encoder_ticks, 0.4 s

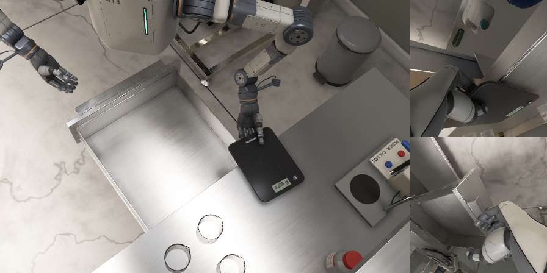R joints 9 94 -95 114 27 33 169, 158 -209 884, 33 94 0, 5 -2 -100, 44, tips 15 17 125, 21 76 125, 4 76 125, -13 77 122, -28 79 110. L joints 145 97 129 110 -57 -60 -29, 244 439 845, 94 35 0, 0 1 100, 8, tips 15 -32 124, 18 -55 125, 4 -56 125, -12 -56 121, -29 -55 110. Torso joints 639. Camera 783 216 2018, -41 3 -91, -13 99 9
2146,3119,966,3345,2356,2428,3974,44,15,17,125,21,76,125,4,76,125,-13,77,122,-28,79,110,3703,3154,3514,3297,1404,1363,1715,8,15,-32,124,18,-55,125,4,-56,125,-12,-56,121,-29,-55,110,639

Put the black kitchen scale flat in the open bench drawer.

2146,3119,966,3344,2356,2429,3974,45,15,16,124,21,77,125,4,76,125,-13,77,122,-28,79,110,3685,3164,3505,3306,1351,1277,1731,0,20,-69,106,19,-35,116,5,-45,120,-12,-53,120,-26,-52,109,639
